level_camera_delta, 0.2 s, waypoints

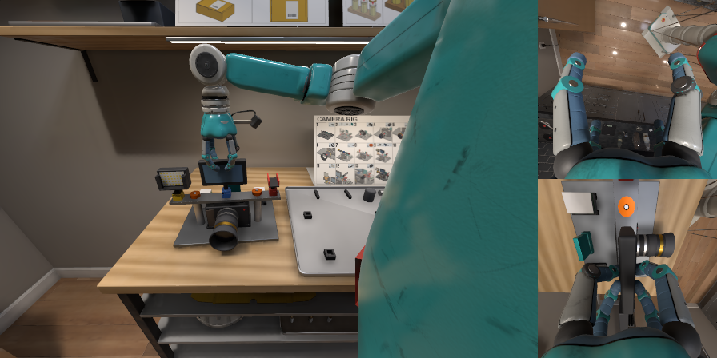R -117 184 422, -1 100 -2, -65 -2 -76, 22, tips 0 -17 121, 18 0 123, 0 18 123, -18 0 122. L -447 -241 -297, 0 100 0, 57 0 82, 126, tips 0 73 123, 73 0 123, 0 -73 123, -73 0 123. Base. Head -55 28. Camera 386, 0 47 88, 100 0 0

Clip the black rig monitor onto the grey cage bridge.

R500508499500500500486t500527481i462500466m500461466r538500468 L500500500 B500500500 E503500
